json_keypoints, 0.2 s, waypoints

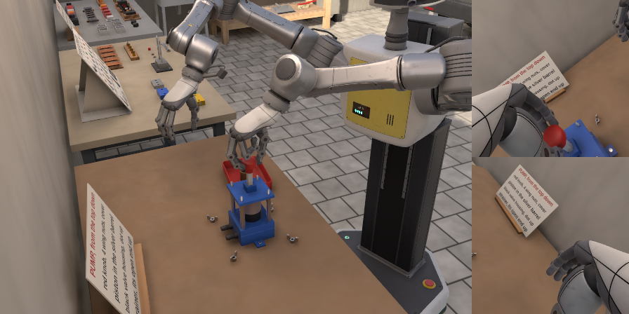R 649 -293 183, 0 0 -100, 100 0 0, 67, tips 12 9 134, 25 93 136, 6 93 136, -11 94 131. L 669 8 215, 0 1 -100, -93 37 0, 28, tips 15 -27 134, 25 -71 135, 7 -71 135, -11 -47 60. Camera 1304 718 785, -55 -66 -51, -75 66 -5
{"right": {"points": [648.8, -292.9, 303.3, 605.5, -292.5, 183.1, 692.9, -292.7, 183.4], "thumb": [11.8, 9.1, 134.0], "index": [24.7, 92.7, 135.5], "middle": [6.3, 92.7, 135.6], "ring": [-11.0, 93.7, 131.1]}, "left": {"points": [668.4, 7.4, 334.9, 646.8, 16.9, 214.9, 691.3, -0.7, 215.0], "thumb": [14.7, -27.2, 133.9], "index": [25.3, -71.4, 135.4], "middle": [6.8, -71.1, 135.3], "ring": [-10.7, -46.9, 60.1]}}

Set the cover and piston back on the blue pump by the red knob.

{"right": {"points": [648.9, -293.0, 303.2, 605.8, -292.6, 183.0, 692.9, -292.8, 183.3], "thumb": [11.7, 9.3, 134.0], "index": [24.5, 92.6, 135.4], "middle": [6.3, 92.5, 135.6], "ring": [-11.0, 93.8, 131.2]}, "left": {"points": [668.7, 7.5, 321.2, 653.9, 14.1, 201.1, 684.5, 2.0, 201.2], "thumb": [10.7, -61.1, 121.9], "index": [22.8, -53.5, 129.3], "middle": [6.4, -55.6, 129.0], "ring": [-10.7, -47.0, 60.1]}}
